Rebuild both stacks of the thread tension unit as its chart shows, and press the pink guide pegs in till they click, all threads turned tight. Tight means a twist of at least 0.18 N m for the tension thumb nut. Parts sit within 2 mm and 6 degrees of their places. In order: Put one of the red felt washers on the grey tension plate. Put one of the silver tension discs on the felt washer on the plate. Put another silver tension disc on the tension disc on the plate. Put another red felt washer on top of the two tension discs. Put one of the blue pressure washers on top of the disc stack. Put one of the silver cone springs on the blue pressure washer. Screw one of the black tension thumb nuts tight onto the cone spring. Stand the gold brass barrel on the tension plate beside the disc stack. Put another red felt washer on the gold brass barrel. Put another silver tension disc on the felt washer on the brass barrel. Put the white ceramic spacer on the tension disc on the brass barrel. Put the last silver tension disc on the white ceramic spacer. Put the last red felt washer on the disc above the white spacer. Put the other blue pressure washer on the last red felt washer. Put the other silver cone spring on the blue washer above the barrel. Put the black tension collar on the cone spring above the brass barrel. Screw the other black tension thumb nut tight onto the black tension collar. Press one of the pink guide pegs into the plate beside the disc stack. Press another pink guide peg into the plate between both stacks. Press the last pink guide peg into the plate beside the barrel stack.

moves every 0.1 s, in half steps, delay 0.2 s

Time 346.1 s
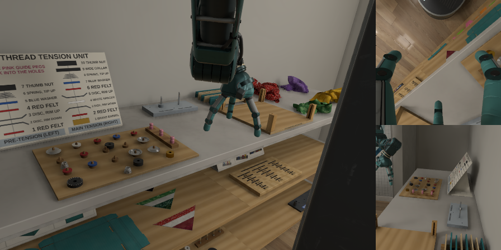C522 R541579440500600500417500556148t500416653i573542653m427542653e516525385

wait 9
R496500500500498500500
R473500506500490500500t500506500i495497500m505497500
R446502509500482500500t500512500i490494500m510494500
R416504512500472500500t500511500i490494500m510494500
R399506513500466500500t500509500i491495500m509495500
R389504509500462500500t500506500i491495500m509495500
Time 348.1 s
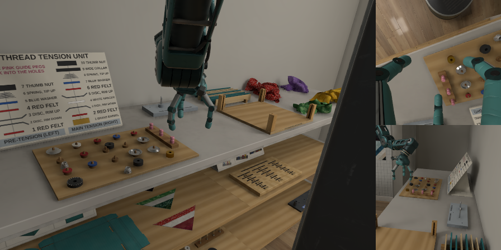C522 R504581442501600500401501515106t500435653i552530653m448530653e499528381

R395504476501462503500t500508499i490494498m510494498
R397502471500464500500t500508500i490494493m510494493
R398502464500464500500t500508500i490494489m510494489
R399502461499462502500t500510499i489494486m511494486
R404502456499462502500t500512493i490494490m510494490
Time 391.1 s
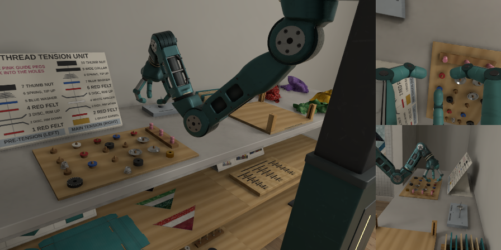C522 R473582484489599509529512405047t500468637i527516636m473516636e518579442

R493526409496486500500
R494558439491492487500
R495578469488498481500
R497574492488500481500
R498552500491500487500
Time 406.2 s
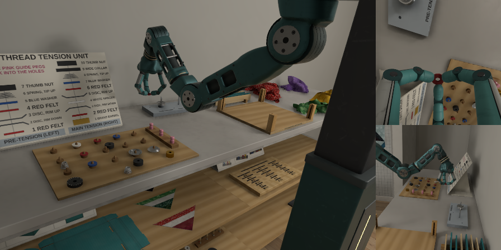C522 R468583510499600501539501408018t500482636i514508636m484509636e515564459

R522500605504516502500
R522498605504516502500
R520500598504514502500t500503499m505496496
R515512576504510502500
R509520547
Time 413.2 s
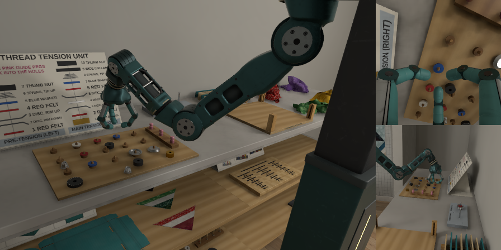C522 R447600463500600500549500413032t500475637i521512636m479512637e509577430

R500540500
R500538500
R500530500
R500518500
R500508500
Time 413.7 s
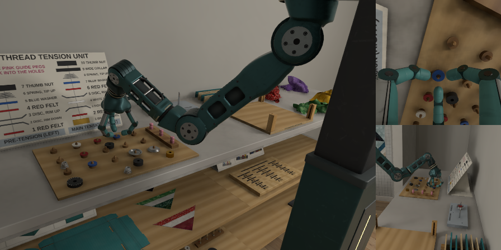C522 R448608464500600500550500413032t500475637i521512636m479512637e512579429

hold
hold
Rt500503500i498499500m503498500
Rt500505500i496497500m505497500
Rt500505500
Rt500504500i496497500m505497499
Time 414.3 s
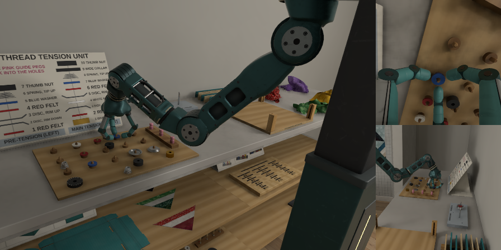C522 R448610464500600500549500413031t500476637i521512636m479512637e513580429

Rt500503500i496497500m505497499
Rt500503500i496497500m505497500
Rt500500498i498499498m502499498
Rt500502497i496498496m504498496
hold
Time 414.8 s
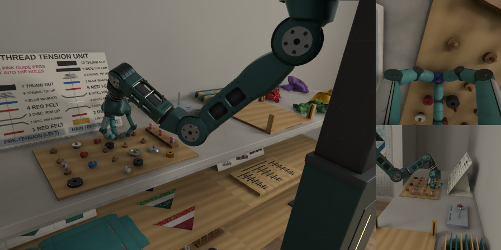C522 R448610464500600500549500413020t500481637i516509637m485509637e513580429

Ri495497497
hold
hold
R500490500
R500476500
R500458500
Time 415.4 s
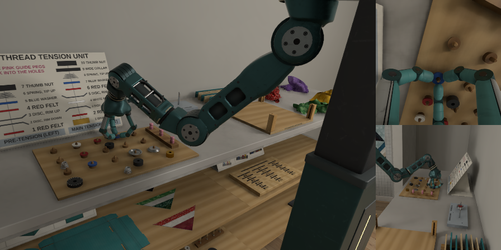C522 R448610463500600500549500413020t500481636i516509636m485509636e513580429

R500442500
R500418500
R501404506
R511412531500502498500
R520432558500506498500
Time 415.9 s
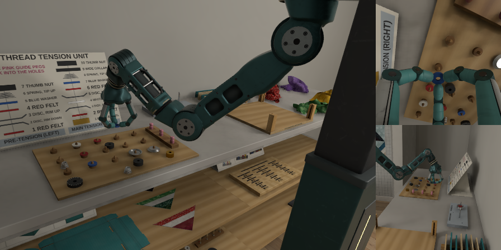C522 R448597463500600500549500413020t500481636i516509636m485509636e508576430

R528462583500508500500
R534488600498508500500
R536500604500510500500
R536500604500510500500
R534500602500508500500
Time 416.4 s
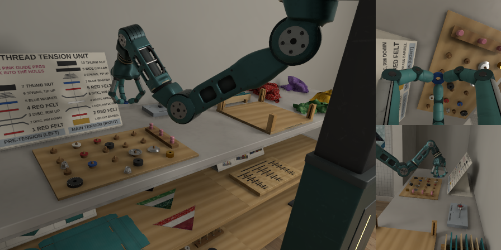C522 R453582480500600500545500411020t500481636i516509636m485509636e505568442

R534500604502506500500
R536500604502506500500
R536500604502506500500t500502499i495496496m504497498
R536500604500506500500
R534500602500506500500
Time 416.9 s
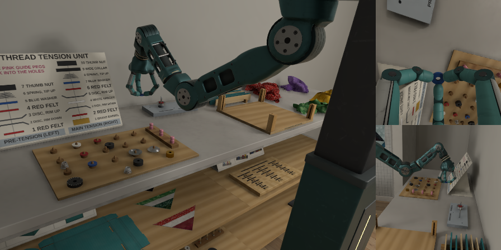C522 R462582508500600500538500408020t500481636i516509636m485509636e510562457

R536498604i496496496m504497497
R536500602502504502500i496496496m504497497
R534500602i496496497m504496497
R533500598i496496497m504496497
R525510575i496496497m504496497
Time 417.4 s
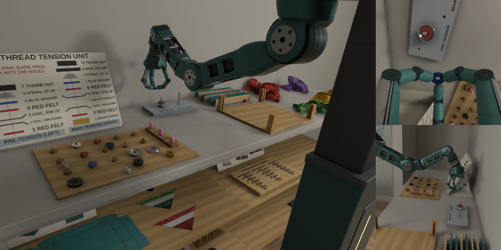C522 R471583533501600499535499406020t500481636i516509636m485509636e516550472

R515520548i496496497m504496497
R504516522i496496497m504496497
Ri496496497m504496497
Ri496496497m504496497
R498502498i496496497m504496497
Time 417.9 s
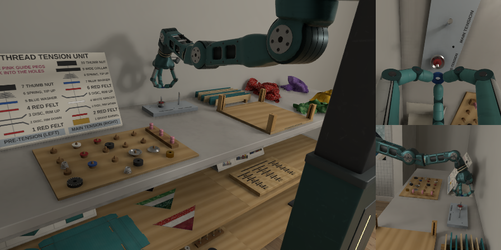C522 R478585552500600499534499406020t500481636i516509636m485509636e519535481

Ri496496497m504496497
R500500500i496496497m503496497
R500498500i496496497m503496497e498504500
Ri496496497m503496497e498510500
R500498500t500503498i496496497m503496497e498516502
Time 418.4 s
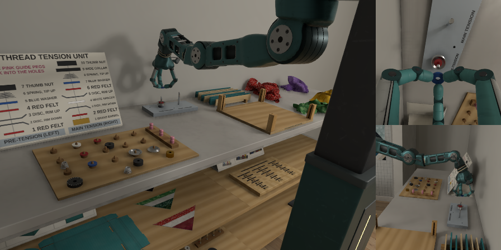C522 R478586552500600500534500406020t500481636i516509636m485509636e519536481

Ri496496497m503496497e498518502
Ri497496497m503496497e498518502
R500500500i497496497m503496497e498516502
Ri497496497m503496497e498514502
Ri497496497m503496497
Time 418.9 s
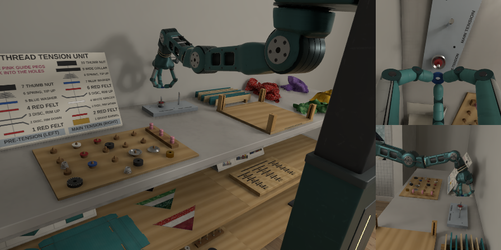C522 R478585552500600500534500406020t500481636i516509636m485509636e519540481

Ri497496497m503496497
Ri497496498m503496498
Ri497496498m503496498
Ri497496498m503496498
Ri497496497m503496497
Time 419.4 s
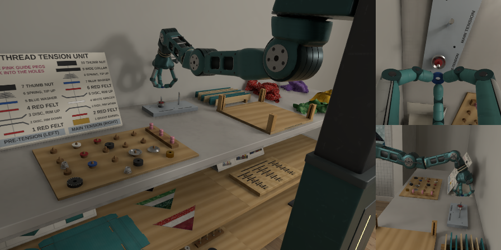C522 R478585552500600500534500406020t500481636i516509635m485509636e519541482

R500506500i497496497m503496497
R500516498502502504500i497496497m503496497
R500526496501502506500i497496498m503496497
R502530498i497496498m503496497
R500528500500500502500t500504498i497496498m503496497
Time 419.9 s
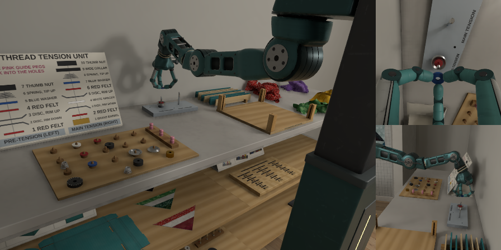C522 R478586552500600500534500406020t500481636i516509636m485509636e519543481

R500528500i497496498m503496498
R500528500i497496498m503496498
R500524500i497495498m503496498
R500522500i497495498m503496498
R500522500i497495497m503496497
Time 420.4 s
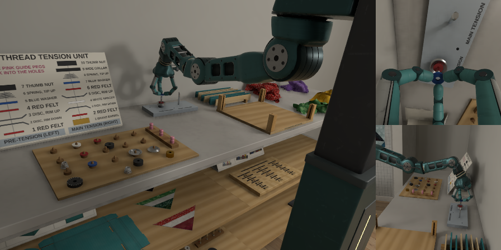C522 R478594552497600500533501406020t500481636i516509636m485509636e520549480

R500524500i497495497m503496497
R500524500i497495497m503496497
R500520500i497495497m503496497
R500514500i497495497m503496497
Ri497496497m503495497
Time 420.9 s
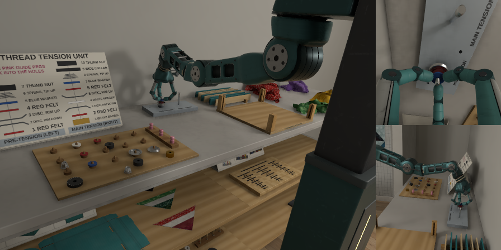C522 R478601552497600500533501406020t500481636i516509636m485509636e521551480

Ri497496497m503495497
R500500500i497496497m503495497
Ri497496498m503495498
Ri497496498m503495498
Rt500502499i498497499m502497499
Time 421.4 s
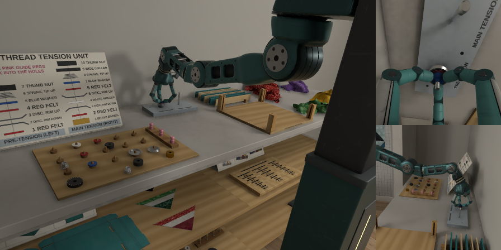C522 R478603552497600500533501406020t500481636i516509636m485509636e521551480

Rt500501500i500499500m500500499
Rt500499500i501500500m499500500
Rt500498500i502501500m498501500
Rt500497500i503501500m498501500
Rt500495500i505503500m494503500
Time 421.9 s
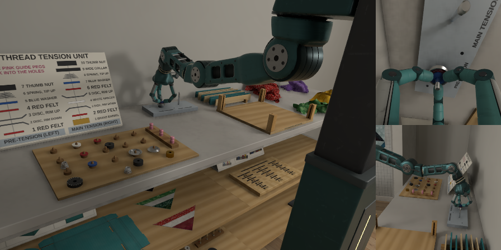C522 R478603552497600500533501406020t500480636i516509636m485509636e521551480

hold
hold
hold
hold
R500490500
R500462500
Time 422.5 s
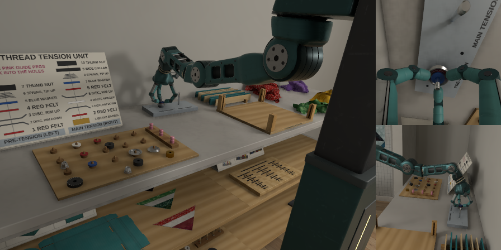C522 R478603552497600500533501406032t500475636i521512636m479512636e521551480

R498432496t500502500i499499500m501499500
R495410485t500504499i496498498m504498498
R485412464502502500500t500501500i499500500m501500500
R473442431504506498500t500502499i497498498m503498498
R463478404504508498500t500500501i501500501m499500501
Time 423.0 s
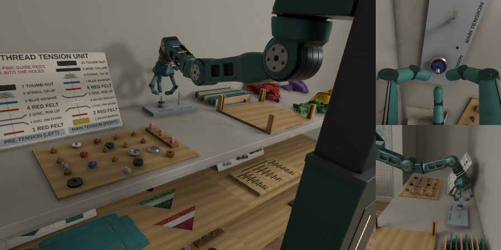C522 R477590551497600501533502406030t500477636i520512636m480512636e520549480

R458498391502510500500
R459502389502508502500
R459502389502508502500
R460502392500508502500
R458502391500506504500
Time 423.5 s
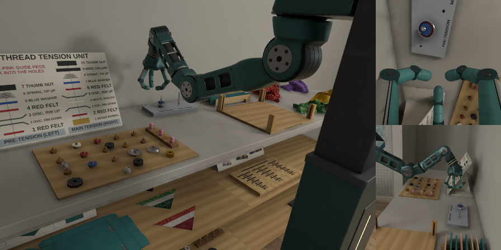C522 R469582530496600505527506404028t500478637i519511636m481511636e513563467

R458504391500504504500
R458502391500504504500
R458502391500504504500
R460502392500504504500
R460500394497502506500
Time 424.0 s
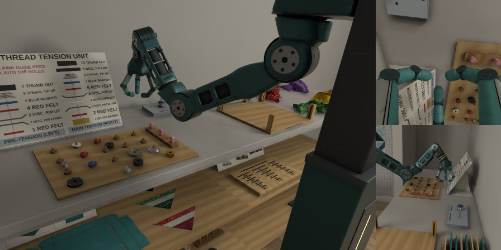C522 R457582499492599507521509403028t500478637i520511636m481511636e505572451

R460500394497502506500
R460500394497502506500
R458500393497500506500
R458500393497500506500
R460502394498500504500
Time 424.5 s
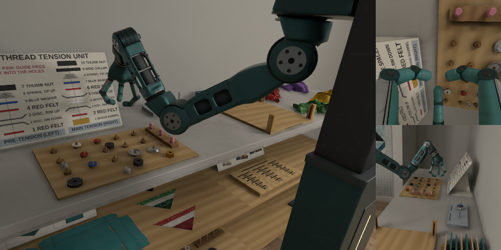C522 R446582470486599507518509402028t500478637i520511636m480511636e500576434

R460500394497502506500
R460500394495502506500
R460500394495500506500
R458498393495500506500
R460504396493502505500
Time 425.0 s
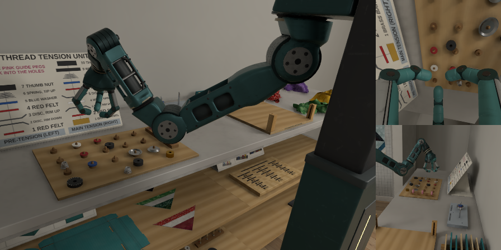C522 R435583441481598505516508402028t500478637i520511636m480511636e495574417

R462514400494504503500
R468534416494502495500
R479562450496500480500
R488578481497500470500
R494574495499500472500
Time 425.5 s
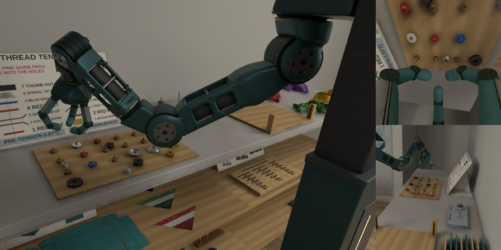C522 R425586415480598501515504401028t500478637i520511636m480511636e492570403

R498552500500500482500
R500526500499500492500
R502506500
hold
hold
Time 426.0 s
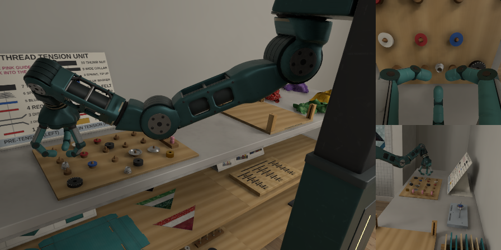C522 R424601412500600500515500401028t500478637i520511636m480511636e489564402

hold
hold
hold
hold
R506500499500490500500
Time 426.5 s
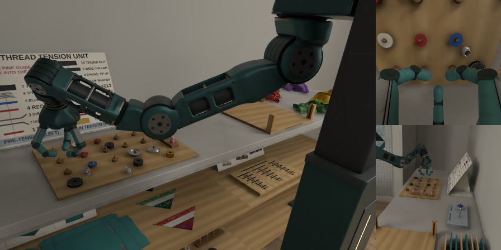C522 R424602412500600500515500401028t500478637i520511636m480511636e489564402

R512500497500480500500
R521500494500472500500
R525500492500468500500
R525500492500464500500
R525500492500464500500
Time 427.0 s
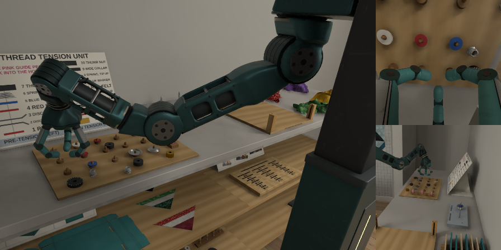C522 R426602412500600500524500403028t500478637i520511636m480511636e492569402

R525500492500464500500
R525500492500464500500
R525500492500462500500
R525500494500462500500
R525500494500464498500
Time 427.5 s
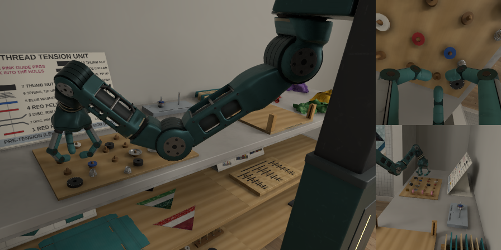C522 R433602409500600500557500418028t500478637i520511636m480511636e499579402

R527500495500464498500
R525500492500464500500
R525502492500464500500
R525500492500464500500
R525500492498466500500
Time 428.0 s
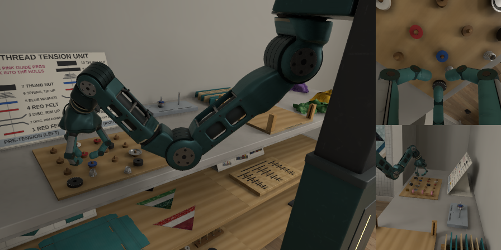C522 R439602408500600500580500439028t500478637i520511636m480511636e505586404

R521500494498472500500
R514500497500480500500
R508500499500488500500
hold
hold
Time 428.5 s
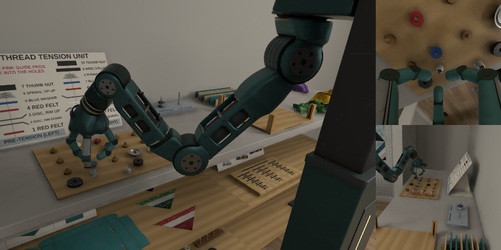C522 R446602406499600500594501467028t500478637i520511636m480511636e510590405

hold
R498516500
R498532500
R500540500
R500538500
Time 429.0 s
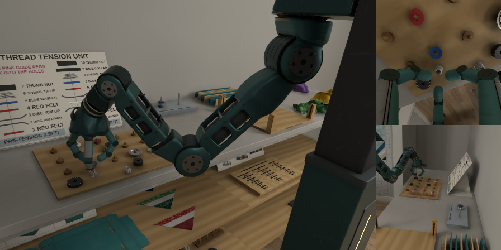C522 R446604406500600500595500469028t500478637i520511636m480511636e511590405

R500530500
R500518500
R500508500
hold
hold
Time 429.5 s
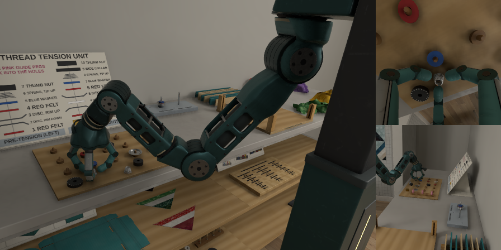C522 R446611406500600500595500469028t500478637i520511636m480511636e515594406

Rt500503500i498499500m502499500
Rt500505500i496498500m504498500
Rt500505500m504498500
Rt500504500i496498500m504497500
Rt500504500i496498500m504497500
Rt500504500i496498500m504497500
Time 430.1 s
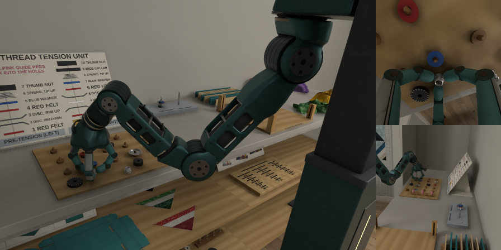C522 R446612406499600500595500469021t500482637i517510636m483510636e515594406

Rt500504500i496497500m504497500
Rt500500498i498499498m502499498
Rt500502497i496498496m504498496
hold
Ri497498498
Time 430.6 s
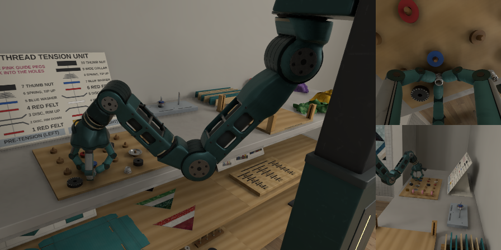C522 R446611406499600500595500469015t500485637i514508637m486508637e515594406

Rt500502499
hold
hold
R500490500
R500476500
R500456500
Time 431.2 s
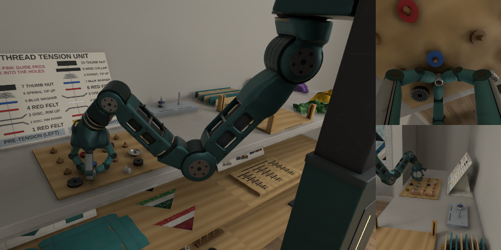C522 R446612406499600500595500469015t500485636i514508636m486508636e515594406

R500440500
R494418501499500506500
R486402501499500508500
R460410498
R432428497500500496500
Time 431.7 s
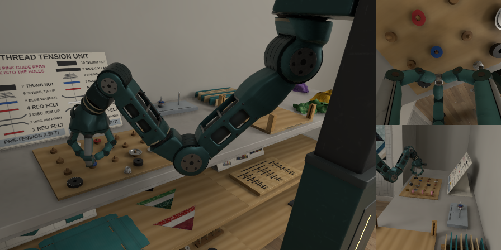C522 R445598406498600500595502469015t500485636i514508636m486508636e509589405

R428458497501500492500
R440482498501500494500
R466496499
R490498499500500500500
hold
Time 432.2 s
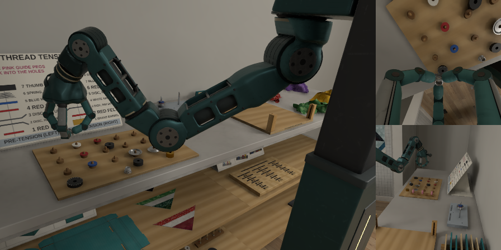C522 R431583405500600500595500469015t500485636i514508636m486508636e494572404

hold
B499500500
B492500500
B483500500
B479500500
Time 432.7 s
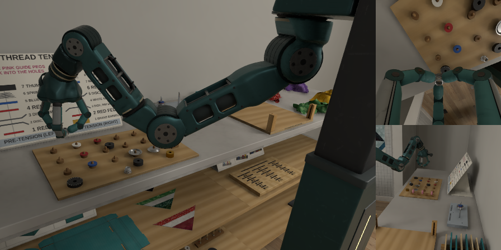C522 R429582405500600500595500469015t500485636i514508636m486508636e493571404

B485500500
B494500498
B500500492
B501500485
B501500477
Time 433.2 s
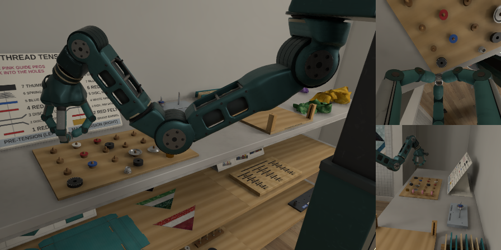C522 R435582398500600501595501469015t500485636i514508636m486508636e498571398

R504498498 B500500471
B500500464
R500500502 B500500458
B500500452
B500500446
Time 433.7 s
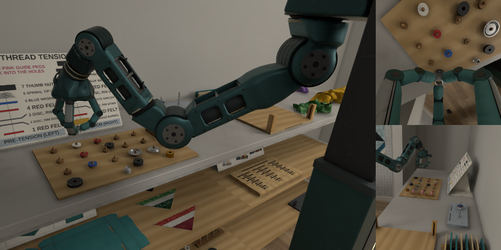C522 R435582412500600500592500460015t500485636i514508636m486508636e499571406

R502498500500502500500 B500500441
R502498500 B500500436
Ri497497498m503498499 B500500431
B500500427
R500500502 B500500424
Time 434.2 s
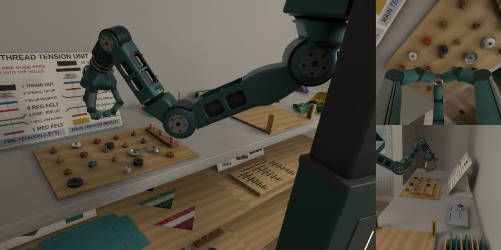C522 R443582442500600500581500442015t500485636i514508636m486508636e504571422

B500500421
B500500417
B500500416
B500500415
B500500414
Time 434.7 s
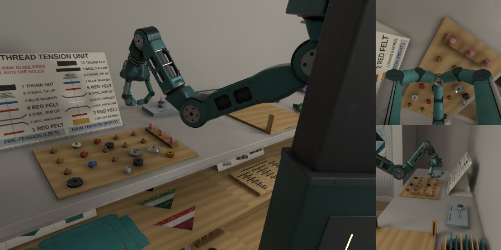C522 R464583479500600500561500421015t500485636i514508636m486508637e516571443

Ri497497498m503497497 B500500413
B500500413
B500500415
B500500417
B500500419
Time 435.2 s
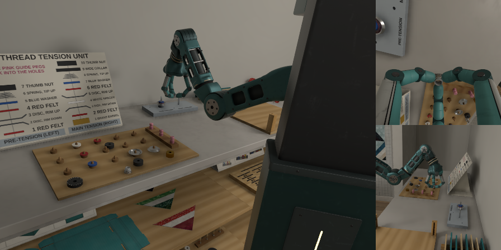C522 R498583512500600500533500406015t500485636i514508636m486508637e536571461

B500500421
B500500425
B500500429
B500500433
B500500438
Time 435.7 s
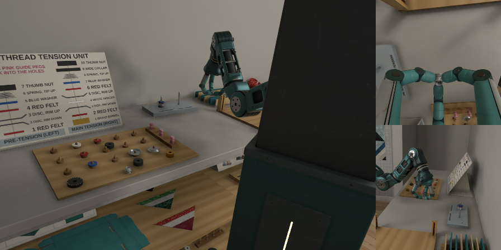C522 R537583531500600500504500400015t500485636i514508636m486508637e559571471

B500500443
B500500449
R498500499 B500500455
B500500461
B500500467
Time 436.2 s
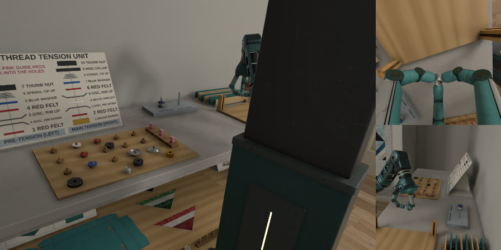C522 R567583537500600500484500401015t500485636i514508636m486508637e578571474

B500500474
B500500482
R498500500 B500500489
R496500499500498500500 B501500495
B509500499
